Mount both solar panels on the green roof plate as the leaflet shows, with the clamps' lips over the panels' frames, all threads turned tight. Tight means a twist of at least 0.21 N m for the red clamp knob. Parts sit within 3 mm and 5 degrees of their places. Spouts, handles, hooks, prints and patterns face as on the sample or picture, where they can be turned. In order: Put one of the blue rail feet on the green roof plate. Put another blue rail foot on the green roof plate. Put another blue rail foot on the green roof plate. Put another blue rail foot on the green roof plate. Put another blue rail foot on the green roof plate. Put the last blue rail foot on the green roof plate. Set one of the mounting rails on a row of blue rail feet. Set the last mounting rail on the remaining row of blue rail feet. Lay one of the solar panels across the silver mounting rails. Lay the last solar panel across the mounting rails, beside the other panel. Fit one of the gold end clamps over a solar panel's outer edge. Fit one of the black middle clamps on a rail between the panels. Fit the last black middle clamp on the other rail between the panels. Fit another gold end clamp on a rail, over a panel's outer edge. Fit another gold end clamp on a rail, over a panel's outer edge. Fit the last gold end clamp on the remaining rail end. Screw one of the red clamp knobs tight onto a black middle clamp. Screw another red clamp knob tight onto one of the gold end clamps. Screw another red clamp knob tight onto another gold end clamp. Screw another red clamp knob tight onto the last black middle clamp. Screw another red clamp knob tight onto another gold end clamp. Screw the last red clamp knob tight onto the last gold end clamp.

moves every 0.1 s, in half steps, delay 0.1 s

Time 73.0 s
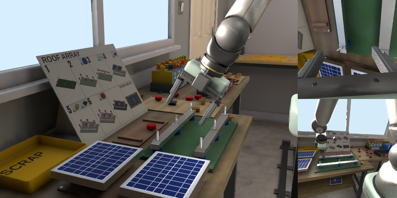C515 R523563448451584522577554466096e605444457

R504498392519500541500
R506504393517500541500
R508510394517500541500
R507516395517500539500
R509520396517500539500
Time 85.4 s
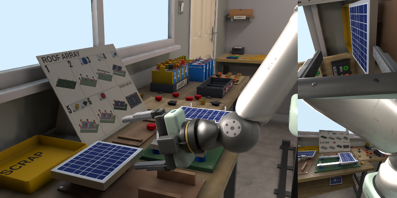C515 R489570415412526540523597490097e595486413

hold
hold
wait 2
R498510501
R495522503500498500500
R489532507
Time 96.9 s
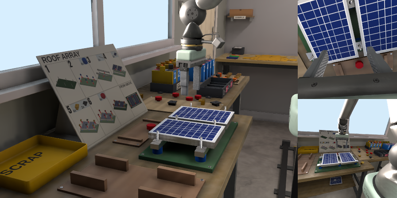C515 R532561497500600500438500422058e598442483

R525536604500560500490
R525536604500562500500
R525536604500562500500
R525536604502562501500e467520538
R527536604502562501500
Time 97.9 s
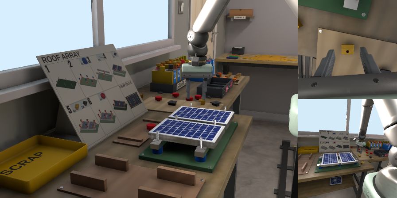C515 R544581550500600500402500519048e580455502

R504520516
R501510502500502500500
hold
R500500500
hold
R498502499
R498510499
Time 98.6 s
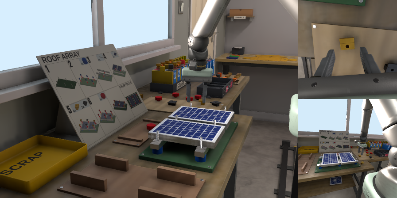C515 R545584552500600500403500524048e578457504

R500518500
R500528500
R500532500
R500524500
R500512500
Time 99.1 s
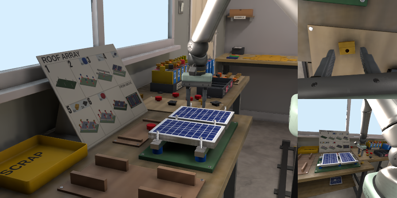C515 R545590552500600500403500524048e575460506

hold
R500502500
R500500500500500500460
R500500500500498500460
R500500500500498500469
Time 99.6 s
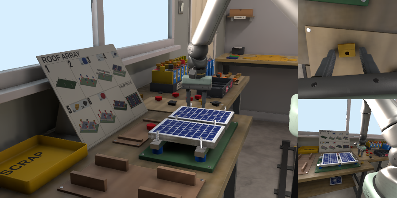C515 R545591552500600500403500523029e574460507

hold
hold
hold
R500488500
R499472496500502500500
R492452477500506500500
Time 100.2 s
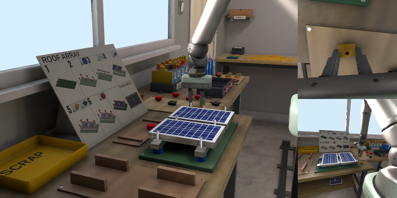C515 R545589552500600500403500523029e576459505

R486440456500508500500
R479436431501512498500
R473440412501516498500
R470454407500518500500
R475472417500516500500
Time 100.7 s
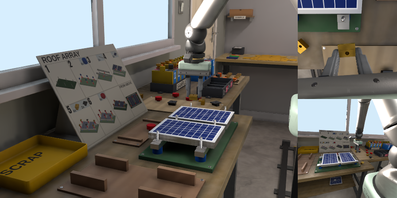C515 R539573533500600500406500535029e584450488

R483492445500510500500
R490502470500506500500
R495504488
hold
hold
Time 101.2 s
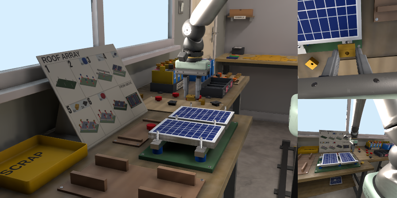C515 R536572524500600500409500541029e585449483

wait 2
R499506502
R501510502
R501516502
R500524500
R500530500
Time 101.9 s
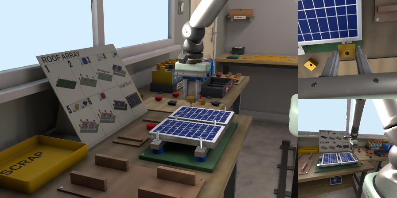C515 R536576524500600500409500540029e583451484

R500534500
R500524500
R502516501
hold
hold
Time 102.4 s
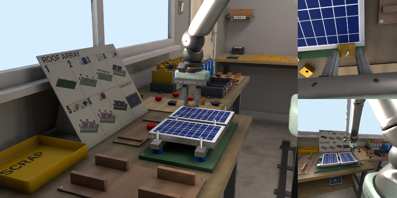C515 R536581524500600500409500541029e580453485

R500502500500500500517
hold
hold
hold
R500498500
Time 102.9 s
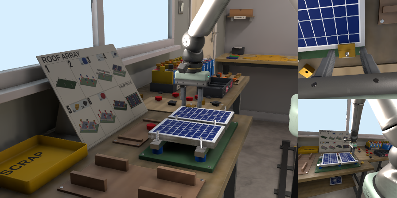C515 R537582524500600500409500541046e579454485

R500486500
R499474504
R496464520e518486510
R490464539
R482482572
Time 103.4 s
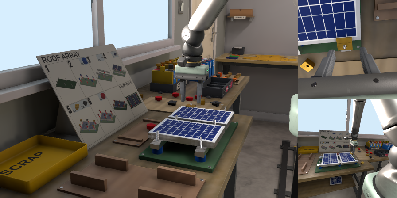C515 R535574529500600500409500541046e583451486

R476504599
R471516615
R473520617
R472522619
R473522617
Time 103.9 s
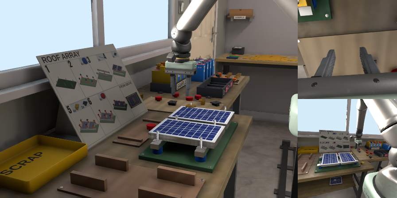C515 R527578559501600500409500540046e571463503

R476526597
R482530574
R488526545
R496520520
R499510504
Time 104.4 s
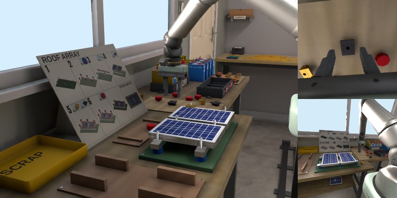C515 R523585576500600500409500540046e565474515

hold
hold
hold
R500512500
R501524498
R500526500
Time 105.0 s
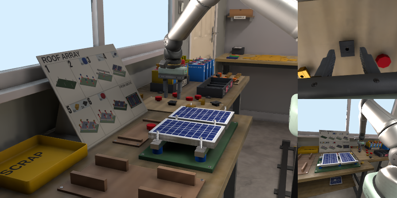C515 R523588576500600500409500541046e564476515

R500520500
hold
hold
R500500500498500499460
R500500500498500499460
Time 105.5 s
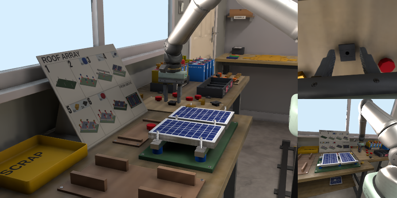C515 R523590576500600500409500541046e563477516

R500500500500500500460
R501500498500500500490
R500500500500500500490
R500500500500500500490
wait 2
R498488499
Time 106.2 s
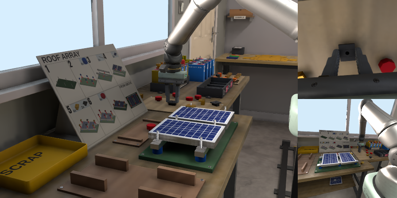C515 R523590576500600500409500541030e563477516

R498474493
R498462472
R499456448
R497460415
R495470392
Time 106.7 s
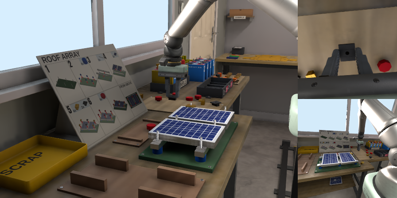C515 R523581565500600500409500541030e567468507

R493476379
R494476377
R496476377
R495478379
R494480377
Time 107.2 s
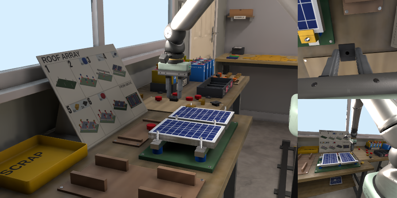C515 R522574528500600500409500541030e574457486

R494482377
R494484377e535478446
R495486379
R495490388
R494496402
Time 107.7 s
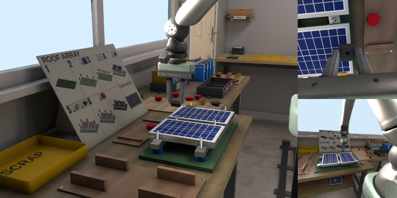C515 R521570498500600500409500541030e583452471

R497504436
R498506466
R500504487
R499502496
hold
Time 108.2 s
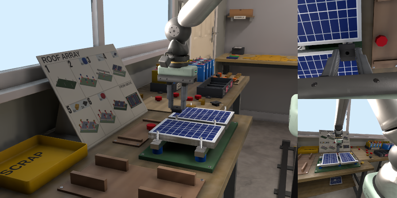C515 R521571488500600500409500541030e585453466

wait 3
R501504502
R501508502
R500514500
R500520500
R500526500
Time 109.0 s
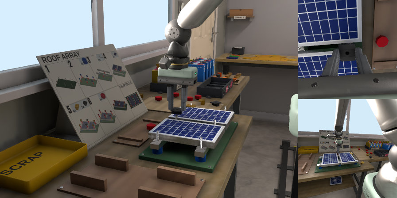C515 R521574489500600500409501541030e583454466

R499528502
R500522500
R502512501
hold
hold
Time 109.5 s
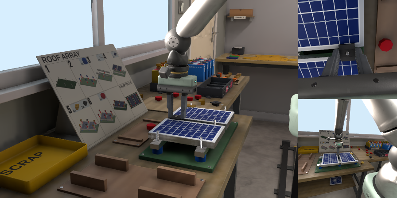C515 R521579489500600500409500541030e580456466

hold
R500500500500500500516
hold
hold
hold
R500494500
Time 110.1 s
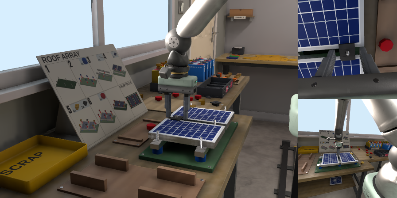C515 R521579489500600500409500541046e580456466

R501482502
R508472515500502500500
R519466533500506500500
R534474559500512500500
R549488586500518500500
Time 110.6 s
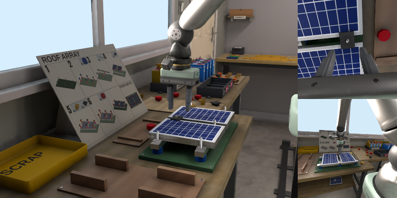C515 R525572496500600500411500545046e585451470

R558500604500522500500
R561504607500524500500
R562506605500522500500
R564510605500522500500
R561512607502522501500
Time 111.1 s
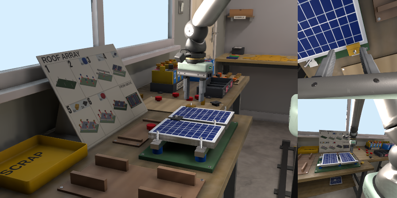C515 R541573525499600499422500563046e586449483

R561516607502522499500
R561518607501522498500
R561518607500522500500e488512567
R560518604500522500500e490516572
R560518604500522500500
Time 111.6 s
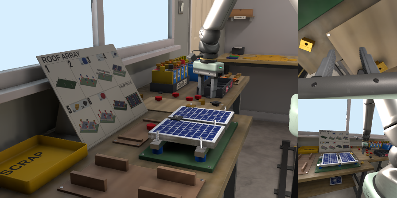C515 R557578555500600499437500578046e583452500

R556522597500520500500
R548524582502518501500
R533526556502512499500
R515522527501506498500
R504514507500502500500
